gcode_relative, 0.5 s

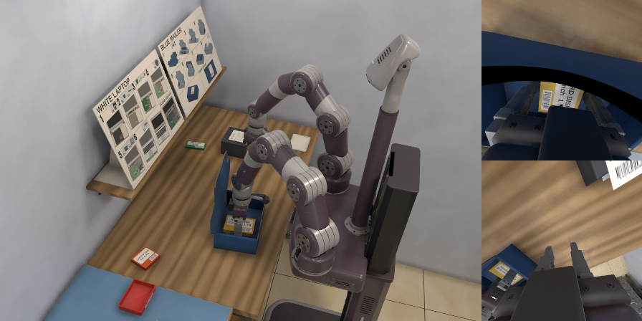R 392 -320 936, 2 -1 -100, -36 -93 0, 35. L 356 -37 818, 0 0 -100, 12 -99 0, 94. Base. Camera 30 1230 2174, 20 -75 -62, -96 -29 4

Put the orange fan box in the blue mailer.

T2 G91 G1 X0.7 Y-0.8 Z61.7
